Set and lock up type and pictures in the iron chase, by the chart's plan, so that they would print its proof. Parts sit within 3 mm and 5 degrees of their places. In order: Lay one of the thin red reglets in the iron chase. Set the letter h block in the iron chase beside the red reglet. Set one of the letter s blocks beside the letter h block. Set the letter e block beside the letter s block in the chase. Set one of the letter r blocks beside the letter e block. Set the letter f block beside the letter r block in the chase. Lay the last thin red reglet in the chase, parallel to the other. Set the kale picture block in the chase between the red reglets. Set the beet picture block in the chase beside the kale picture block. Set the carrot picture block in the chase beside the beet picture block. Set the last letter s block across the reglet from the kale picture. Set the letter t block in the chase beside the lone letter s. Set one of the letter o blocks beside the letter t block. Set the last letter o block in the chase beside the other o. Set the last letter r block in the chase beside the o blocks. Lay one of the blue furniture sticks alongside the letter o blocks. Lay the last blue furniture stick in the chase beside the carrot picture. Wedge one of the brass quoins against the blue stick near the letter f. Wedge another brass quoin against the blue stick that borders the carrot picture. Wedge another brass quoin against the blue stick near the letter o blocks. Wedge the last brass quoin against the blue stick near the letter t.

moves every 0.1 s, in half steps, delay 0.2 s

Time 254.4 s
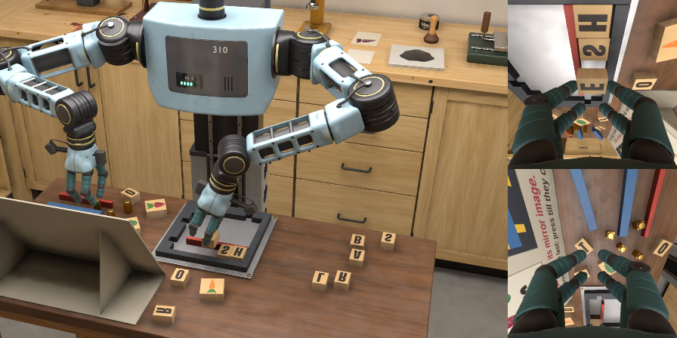C531 R405717580500600500527500596015t519484631i519516631m481516631r481484631e350662634 L471729563468594510472500404036t519526632i519473631m481481630r481520630e560650566

L501500501i500506499m500499500r500501500
L501508499497498497500t500496499i500507499
L501518499497496494500t500494499i500510498m500503499r500496499
L501528499t500493498i500512497m500506498r500494498
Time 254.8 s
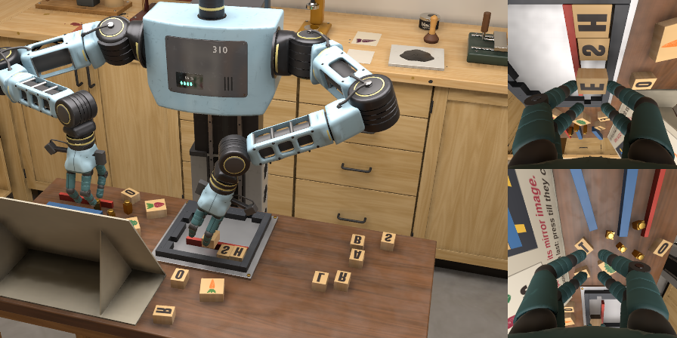C531 R405717580500600500527500596015t519484631i519516631m481516631r481484631e350662634 L471730563468594509472500404036t519526631i519473631m481480630r481521630e560651566

L503532500
L504526502499500499500i500511497m500502499r500498499
L506518500t500494499i500510498m500499501r500501501
L507510499t500495499i500509498r500502501
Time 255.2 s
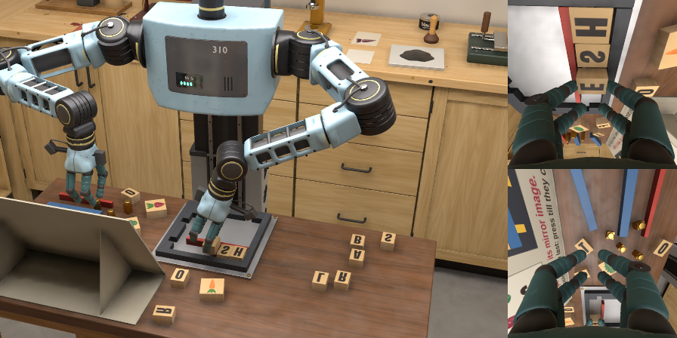C531 R405717580501600500527500596015t519484631i519516631m481516631r481484631e350662633 L472735563470595508473500404035t519525631i519474631m481484628r481516629e558653565

L507504499m500498501
Lt500495499i500508498r500502500
L504500502t500496499i500507498m500498500
Lr500502500
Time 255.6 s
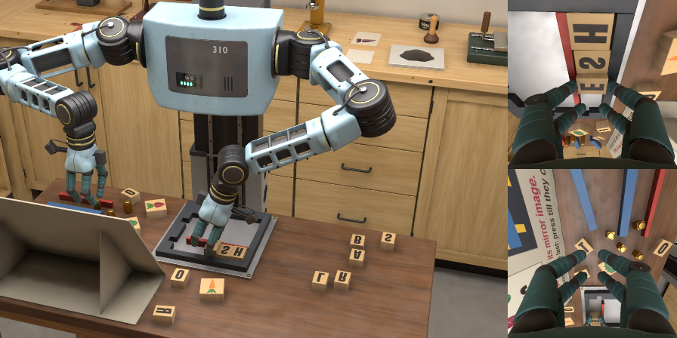C531 R405717580501600500527500596015t519484631i519516631m481516631r481484631e350662634 L472736562470595508473499404036t518525631i519473631m481482630r481519630e559653565

Lt500495499i500508498r500501500
Lt500493498i500511497m500503499r500497499
Lt500491498i500514497m500506499r500494499
Li500514496m500506498r500494498
Lt500493498i500511497m500503499r500497499
Lt500498499i500504499m500498500r500502500
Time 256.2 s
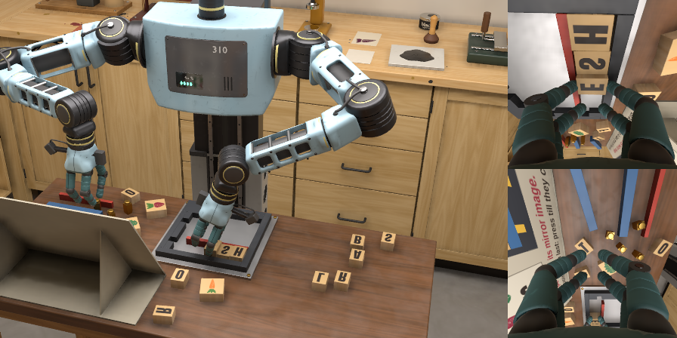C531 R405717580501600500527500596015t519484631i519516631m481516631r481484631e350662634 L472736563470595508473499404035t518525631i519474631m481485629r481515629e559653565

Lt500501500i500499500m500495501r500505501
Lt500503500i500497500m500493501r500507501
Lt500505500i500495500m500492501r500508501
Lt500506500i500494500m500489502r500511502
Lt500503500i500498500m500490502r500510502
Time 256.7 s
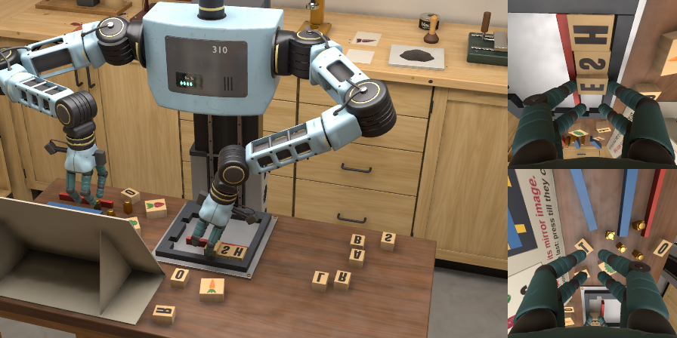C531 R405717580501600500527500596015t519484631i519516631m481516631r481484631e350662634 L472736563470595508473499404040t518528631i519472631m481481629r481519629e559653566

Lm500492501
hold
Lr500502500
L501496501
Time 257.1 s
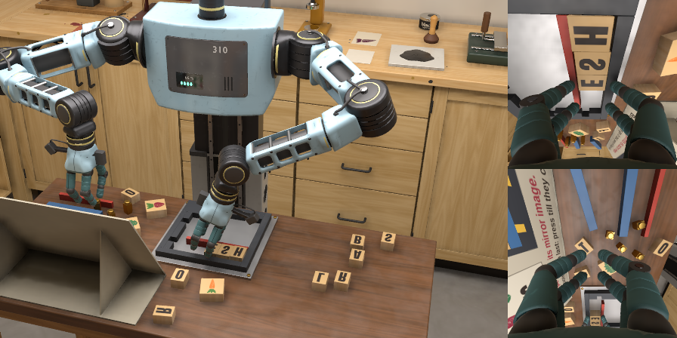C531 R405717580500600500527500596015t519484631i519516631m481516631r481484631e350662634 L472736562470595508473499404047t518532631i519469631m481470631r481530631e559653565

L501486501r500501500
L500474500
L496464487
L490460471501498501500
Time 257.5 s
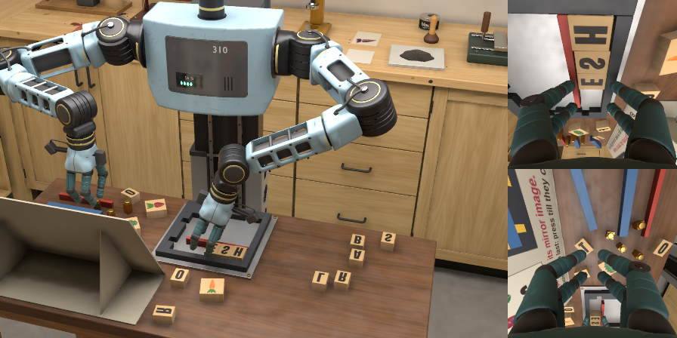C531 R405717580500600500527500596015t519484631i519516631m481516631r481484631e350662634 L473734562470595507473499404047t518532631i519469631m481470631r481530631e559652566

L479464443501494501500
L471470415500492503500
L460478387500490503500
L454484368500488503500e434508479
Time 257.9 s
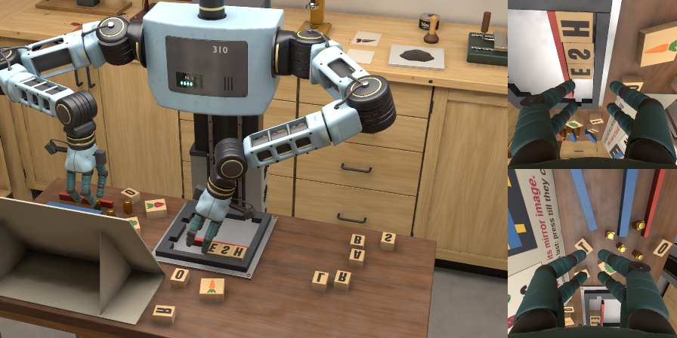C531 R405717580500600500527500596015t519484631i519516631m481516631r481484631e350662633 L470728554469595507476500403047t518532631i519469631m481469631r481530631e557651565

L449494357500486503500e417516479
L447502355500486503500e403524481
L450510367498488504500
L455516384498490504500
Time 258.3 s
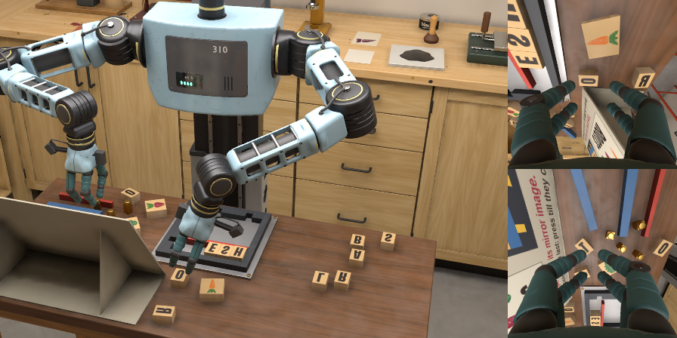C531 R405717580500600500527500596015t519484631i519516631m481516631r481484631e350662633 L460727528468594507483501401047t518532631i519469631m481469631r481530631e544653561

L465516412497490503500
L474512437
L487508466
hold
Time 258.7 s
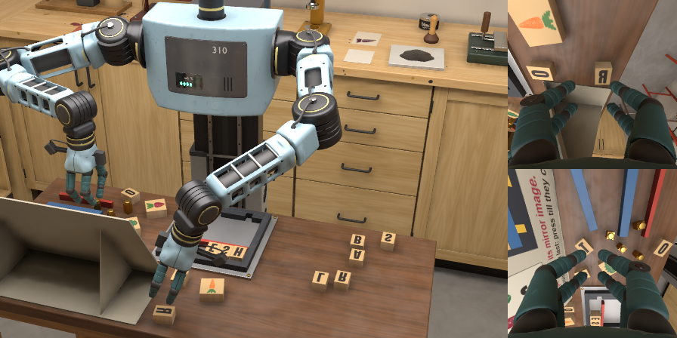C531 R405717580500600500527500596015t519484631i519516631m481516631r481484631e350662634 L455729514466594506487502401047t518532631i519469631m481469631r481531631e529658560

L500502497
hold
hold
hold
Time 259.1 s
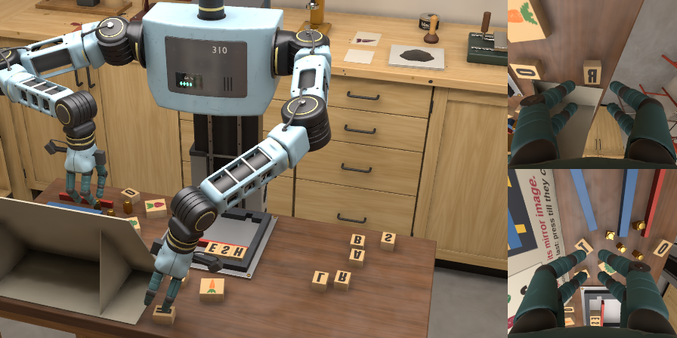C531 R405717580501600500527500596015t519484631i519516631m481516631r481484631e350662634 L453730511466594504488500401047t518532631i519469631m481469631r481531631e526659561

hold
hold
L504498502
hold
L504498502
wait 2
L498516504t500495500i500505500m500504500r500496500
L494532505
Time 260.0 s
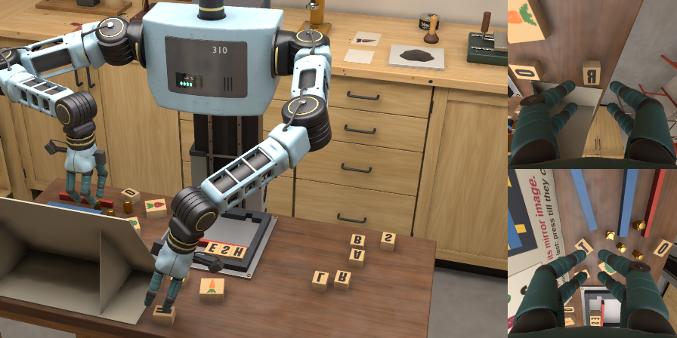C531 R405717580501600500527500596015t519484631i519516631m481516631r481484631e350662634 L454730511466594504488500401047t518531631i519469631m481470631r481530631e527659561

L491544505t500499500i500502500m500501500r500498500
L491542505t500496499i500507498m500507499r500493499
L494536505t501500500i500501500m500500501r500499500
L498526504t500496499i500506499m500505499r500495499
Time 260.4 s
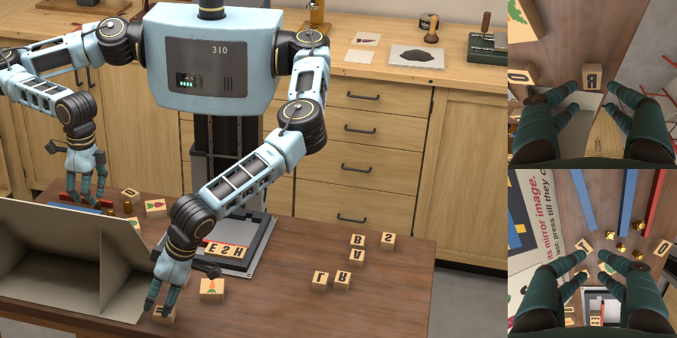C531 R405717580500600500527500596015t519484631i519516631m481516631r481484631e350662634 L452736512466594504488500401039t518528631i519473631m481473631r481527631e523663561

L500516503t500500501i500498501m500499501r500502501
L503506503
hold
Li500499500m500499500r500501500
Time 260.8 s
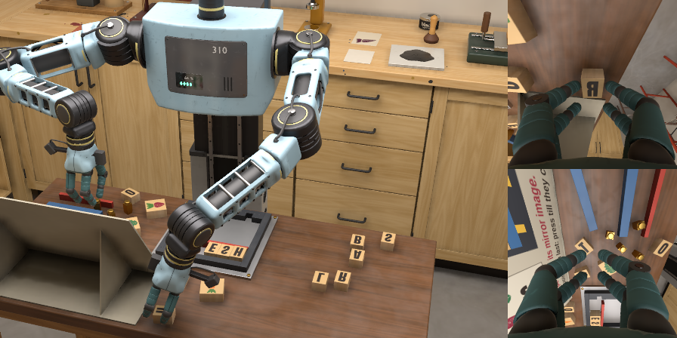C531 R405717580501600500527500596015t519484631i519516631m481516631r481484631e350662634 L452740512466594504488500401036t519526631i519474631m481474631r481526631e522665562

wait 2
Lt500494500i500505500m500505500r500495500
hold
Lt500494500i500505500m500505500r500495500
Lt500499500i500502500
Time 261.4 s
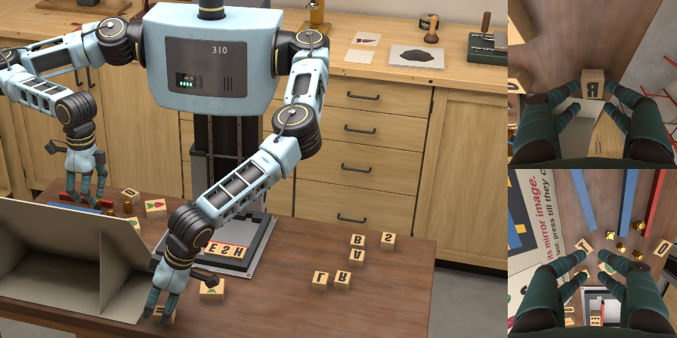C531 R405717580501600500527500596015t519484631i519516631m481516631r481484631e350662634 L452740512466594504488500401029t519522631i519477631m481477631r481523631e522665562

Lt500496498i500506498m500505498r500495498
Lt500492497i500512496m500510496r500490496
Lt500490496i500516494m500513495r500487495
Lt500491497i500515495m500510497
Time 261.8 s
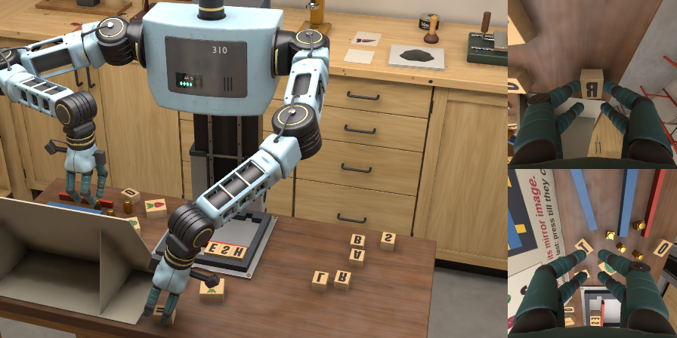C531 R405717580501600500527500596015t519484631i519516631m481516631r481484631e350662634 L452740512466594504488500401026t519520631i519478631m481484629r481516629e522665562

Lt500490497i500516495m500507498r500493498
Lm500503499
Lm500501500r500499500
hold
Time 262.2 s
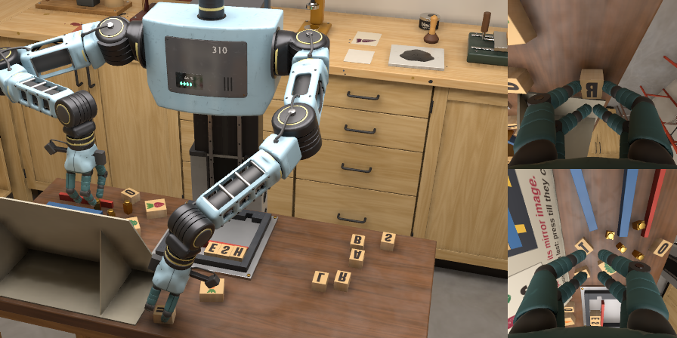C531 R405717580501600500527500596015t519484631i519516631m481516631r481484631e350662634 L452740512466594504488500401025t519520630i519479631m481492627r481507626e522665562

L503484503
L501458501
L507434507500506500500
L516424518500518500500
L530432538500536500500
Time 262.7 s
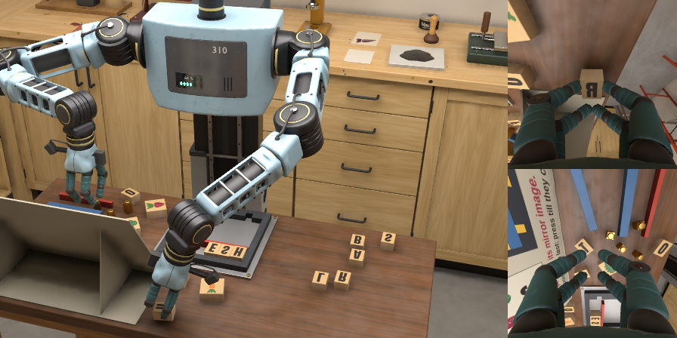C531 R405717580501600500527500596015t519484631i519516631m481516631r481484631e350662634 L452733512466594504487500401025t519520630i519479631m481492627r481507626e524662561

L543452558501556501500
L556472581501578501500
L563482603503598500500
L564490621501612499500
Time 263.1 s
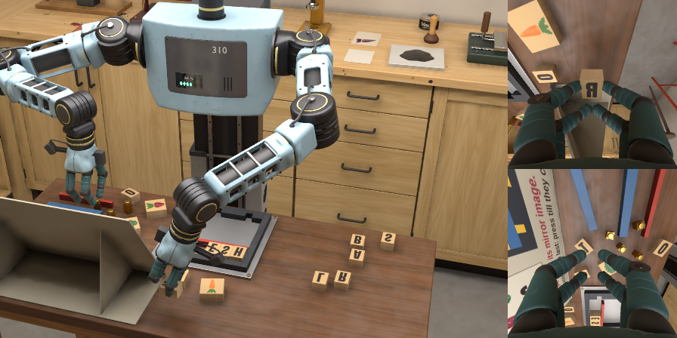C531 R405717580501600500527500596015t519484631i519516631m481516631r481484631e350662634 L459725522469594515455499411025t519520630i519479631m481492627r481508626e534657560

L557496632501618499500
L545504636503620500500
L532512637504620499500e500498500
L519518629504614499500
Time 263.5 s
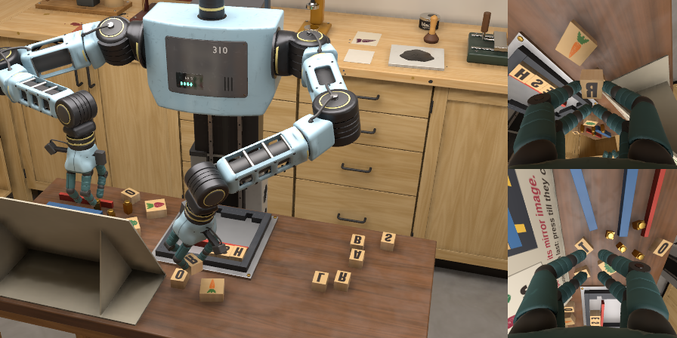C531 R405717580501600500527500596015t519484631i519516631m481516631r481484631e350662634 L468725544485594530409499458025t519519630i519479631m481492627r481508626e543656561

L509520615503604497500
L501520595501586499500
L497516571501564499500
L497510547503542500500
